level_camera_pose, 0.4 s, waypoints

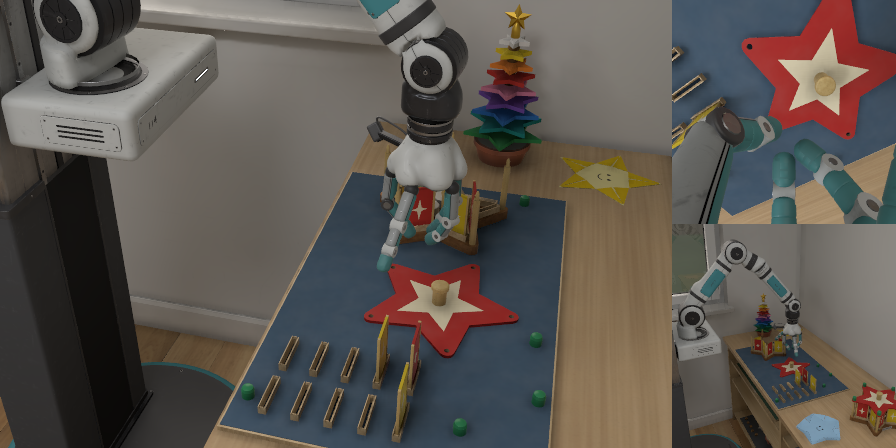R 123 627 951, 0 100 1, 98 0 -21, 16, tips 0 -16 146, 112 -36 129, 9 13 147, -10 13 147, -112 -37 130. Base. Camera 1561, 0 54 84, 100 0 0
R531657488500600501598500479016t500500500i500500500m500500500r500500500l500500500 B500500500

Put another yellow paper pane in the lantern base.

R516665459500600500597500474016
